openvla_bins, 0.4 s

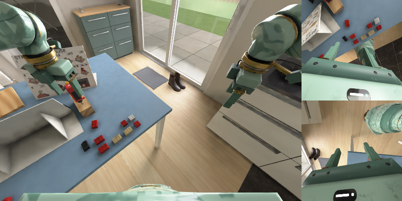R 280 -13 403, 1 64 76, -51 66 -55, 71. L -300 -32 417, 0 64 76, 99 8 -7, 71. Base. Head 0 50. Camera 630, 0 -64 -77

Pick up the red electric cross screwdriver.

128 128 128 128 128 128 164 85 92 166 124 160 167 165 128 128 128 128 128
